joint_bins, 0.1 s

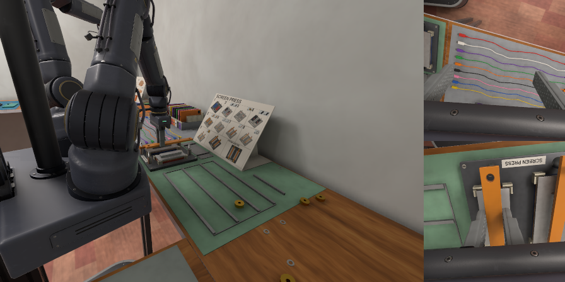R joints -60 54 -20 104 3 39 53, 344 85 97, 1 0 -100, 18 98 0, 21. L joints 15 -1 -16 85 -17 85 -32, 321 482 364, 0 0 -100, 0 100 0, 110. Torso joints 562. Base. Camera -60 -624 408, 66 66 -35, 72 -69 4

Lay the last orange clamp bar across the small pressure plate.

128 128 128 128 128 127 128 36 128 128 128 128 128 128 128 255 128 128 128 128
